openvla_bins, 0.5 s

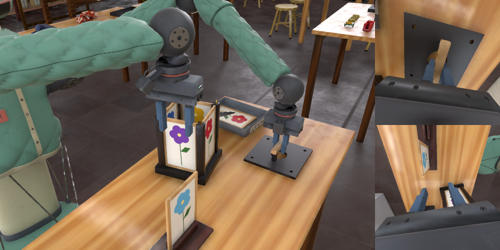R -25 5 722, 2 86 51, -92 -18 34, 51. L 298 74 1063, 3 85 52, 82 28 -50, 16. Camera 657, -2 -85 -52

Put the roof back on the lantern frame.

128 128 128 128 128 128 119 111 72 92 128 126 127 0
